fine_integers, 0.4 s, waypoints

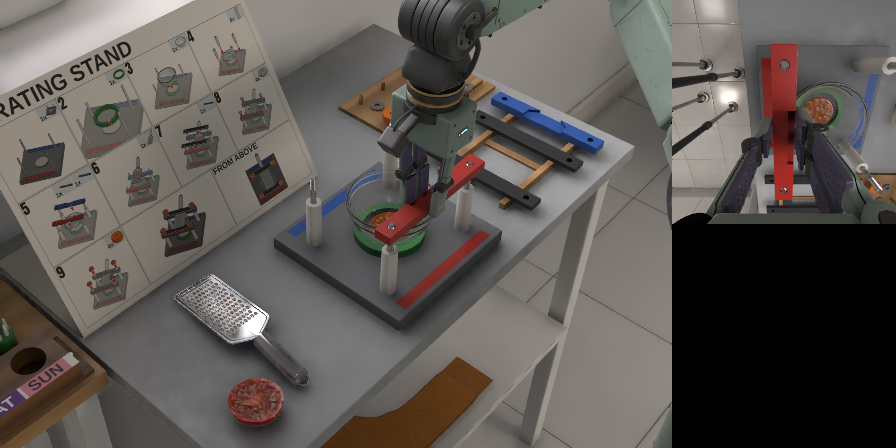R 466 241 136, 0 -1 -100, 96 29 0, 23. Base. Camera -204 772 882, 63 -38 -68, -51 -86 0
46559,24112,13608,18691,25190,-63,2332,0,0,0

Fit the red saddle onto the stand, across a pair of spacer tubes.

46548,24116,12900,18694,25188,-56,45,-17,19,0
